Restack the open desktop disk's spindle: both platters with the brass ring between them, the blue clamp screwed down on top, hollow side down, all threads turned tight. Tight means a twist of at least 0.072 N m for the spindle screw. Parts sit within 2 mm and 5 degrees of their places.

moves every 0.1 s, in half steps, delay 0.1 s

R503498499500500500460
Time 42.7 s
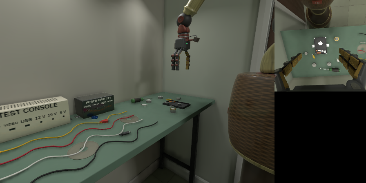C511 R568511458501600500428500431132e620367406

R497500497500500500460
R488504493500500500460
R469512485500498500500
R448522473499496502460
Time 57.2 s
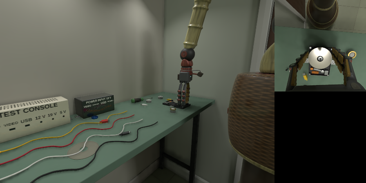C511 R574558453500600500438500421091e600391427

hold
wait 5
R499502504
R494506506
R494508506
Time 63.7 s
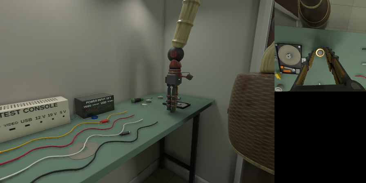C511 R550560430500600500439500421034e585393412

hold
hold
hold
R503486499
R504472501
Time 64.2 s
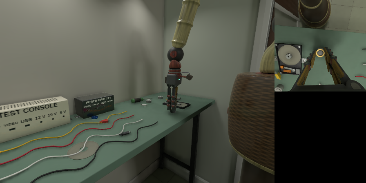C511 R550560430500600500439500421032e585392412

R512460513
R525458530
R541470553
R553486570
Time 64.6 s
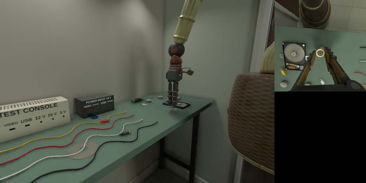C511 R553552435500600500439500421032e592387414

R557496578
R555502577
R549508564
R539512550
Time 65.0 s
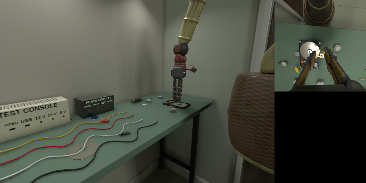C511 R564552451499600499439499421032e598388423

R526516533
R517518519
R508514507
R503508503
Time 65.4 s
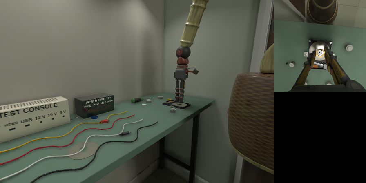C511 R569556457500600499439499421032e599391428

hold
R503498499
hold
hold
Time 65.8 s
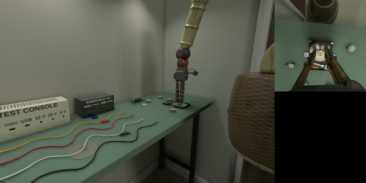C511 R569557457500600500439500421032e598391428

hold
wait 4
R499504502
R496510505
R499512504
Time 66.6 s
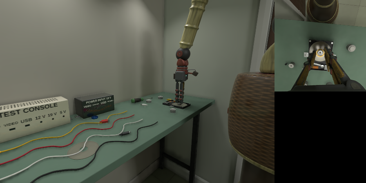C511 R568558458500600500439500421032e597392429

R501512503
R502510501
R502506501
R503502499
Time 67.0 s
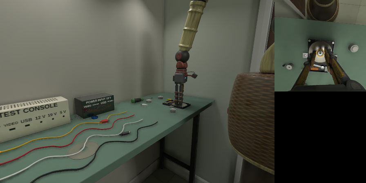C511 R568561458500600500439500421032e596394430

hold
hold
R502498501500500500508
hold
hold
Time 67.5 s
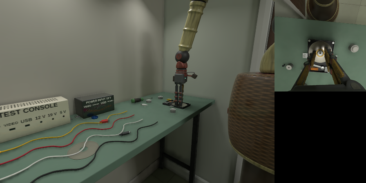C511 R568561458500600500439500421033e596395430

hold
hold
hold
R503492499
R504480499
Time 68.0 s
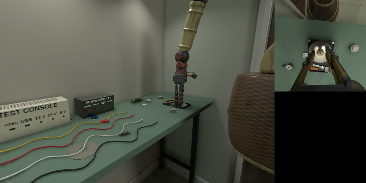C511 R568561458500600500439500421041e596394430

R496466494
R485454484
R465456468500500500529
R445470451
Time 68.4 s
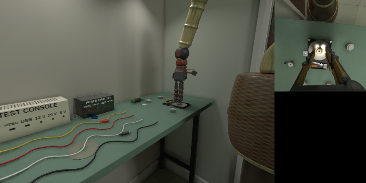C511 R565554456500600500439500421041e597389424

R428484440
R420494433
R419498430
R421498429
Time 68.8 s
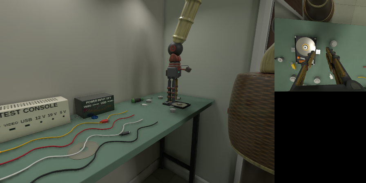C511 R550551443501600501439501421052e589389415

R421496429
R421496429
R419496430
R419498430
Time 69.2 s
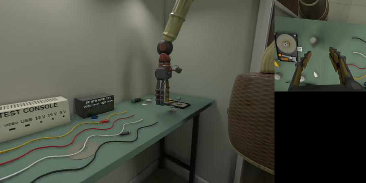C511 R533551427501600501439501421070e580391406

R419498430
R419498430
R421496431
R421496431
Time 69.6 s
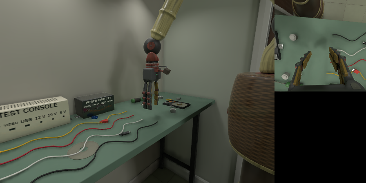C511 R515551412501600501439501421070e571396397

R419496430
R421498429
R421496431
R421496431
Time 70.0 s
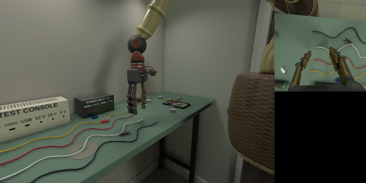C511 R497551397501600501439501421070e563402389

R419496430
R421498431
R421496431499502504500
R423496432
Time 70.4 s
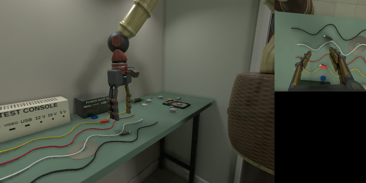C511 R480551382501600501439501421070e555410380

R423496432
R421496431
R423500432
R426504435
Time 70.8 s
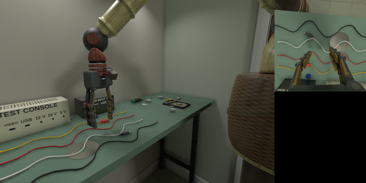C511 R462551367500600501438501421070e547422372

R436512443
R449520454
R466526471
R483524483
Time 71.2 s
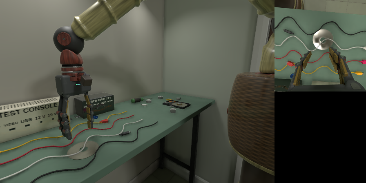C511 R449556355501600501438501421070e540436367

R496518492
R501508498
R502502501
hold
